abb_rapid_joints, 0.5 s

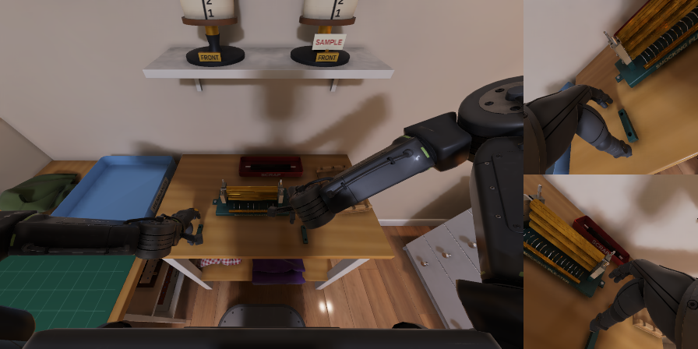R joints 109 29 -131 136 42 -73 124, 410 -90 112, 1 1 -100, 100 -6 1, 75, tips 12 -4 105, 20 83 106, 5 83 106, -8 34 55, -18 33 50. L joints 85 66 -127 140 15 -70 103, 371 221 44, 0 0 -100, -100 -9 0, 74, tips 13 4 104, 20 -83 105, 5 -83 105, -8 -33 56, -18 -33 50. Torso joints 721. Base. Head 0 49. Camera 131 1 588, 66 0 -75, 0 -100 0
T_ROB_R: MoveAbsJ [109.0,28.8,-130.8,135.8,41.6,-73.2,124.3], vmax, fine, tool0;
T_ROB_R: g_MoveTo 74.7;
T_ROB_R: Set_thumb [12.0,-4.3,104.8];
T_ROB_R: Set_index [19.7,83.1,105.7];
T_ROB_R: Set_middle [5.0,82.9,105.6];
T_ROB_R: Set_ring [-7.9,33.9,55.1];
T_ROB_R: Set_little [-17.6,33.1,49.6];
T_ROB_L: MoveAbsJ [85.1,66.0,-126.8,140.4,15.1,-70.2,102.7], vmax, fine, tool0;
T_ROB_L: g_MoveTo 74.4;
T_ROB_L: Set_thumb [12.5,4.3,104.0];
T_ROB_L: Set_index [20.3,-82.6,105.1];
T_ROB_L: Set_middle [5.3,-82.7,104.7];
T_ROB_L: Set_ring [-8.4,-33.4,55.6];
T_ROB_L: Set_little [-18.0,-33.1,50.0];
Set_torso [721.0];
Set_base [0.0,0.0,0.0];
Set_head [0.1,48.8];

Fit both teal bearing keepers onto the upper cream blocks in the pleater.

T_ROB_R: MoveAbsJ [98.6,36.5,-140.9,139.8,22.5,-77.5,129.8], vmax, fine, tool0;
T_ROB_R: g_MoveTo 74.3;
T_ROB_R: Set_thumb [12.1,-4.2,104.8];
T_ROB_R: Set_index [19.7,83.0,105.7];
T_ROB_R: Set_middle [4.9,83.1,105.6];
T_ROB_R: Set_ring [-7.9,34.1,55.4];
T_ROB_R: Set_little [-17.4,33.1,49.6];
T_ROB_L: MoveAbsJ [85.2,66.1,-126.7,140.5,15.3,-70.2,102.5], vmax, fine, tool0;
T_ROB_L: g_MoveTo 74.0;
T_ROB_L: Set_thumb [12.6,4.9,104.0];
T_ROB_L: Set_index [20.2,-82.8,105.1];
T_ROB_L: Set_middle [5.2,-82.1,104.6];
T_ROB_L: Set_ring [-8.4,-33.8,55.2];
T_ROB_L: Set_little [-17.8,-33.1,50.1];
Set_base [0.2,0.0,0.0];
Set_head [0.2,48.8];
